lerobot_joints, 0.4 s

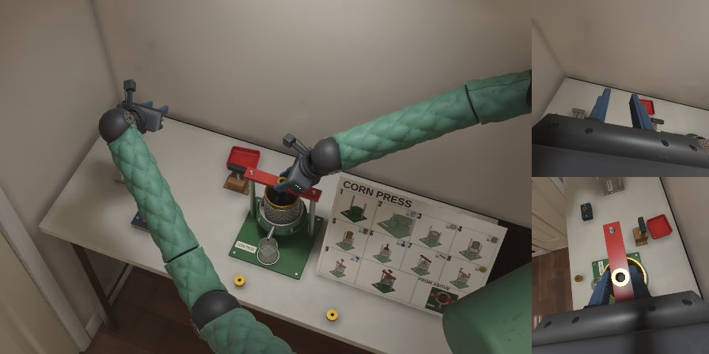R joints 95 16 -122 96 64 -29 -137, 805 148 1049, 33 47 -82, 82 -57 0, 32. L joints 42 14 12 71 43 -76 134, 1053 427 1136, 68 -46 -57, -55 -83 1, 34. Torso joints 902. Base. Camera -145 404 2482, 56 -12 -82, -23 -97 -1
{"right_j1.pos": 95.4, "right_j2.pos": 16.4, "right_j3.pos": -121.8, "right_j4.pos": 96.4, "right_j5.pos": 64.2, "right_j6.pos": -29.2, "right_j7.pos": -136.7, "right_grip.pos": 29, "left_j1.pos": 42.4, "left_j2.pos": 13.8, "left_j3.pos": 12.0, "left_j4.pos": 70.9, "left_j5.pos": 43.2, "left_j6.pos": -76.3, "left_j7.pos": 133.8, "left_grip.pos": 31, "t1.pos": 901.8, "forward.pos": 0.0, "left.pos": 0.0, "turn_left.pos": 0.0}

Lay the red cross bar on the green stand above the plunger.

{"right_j1.pos": 95.1, "right_j2.pos": 16.4, "right_j3.pos": -121.8, "right_j4.pos": 96.2, "right_j5.pos": 64.0, "right_j6.pos": -29.1, "right_j7.pos": -136.7, "right_grip.pos": 17, "left_j1.pos": 42.4, "left_j2.pos": 13.8, "left_j3.pos": 12.0, "left_j4.pos": 70.7, "left_j5.pos": 43.2, "left_j6.pos": -76.3, "left_j7.pos": 133.7, "left_grip.pos": 31, "t1.pos": 901.7, "forward.pos": 0.0, "left.pos": 0.1, "turn_left.pos": 0.0}
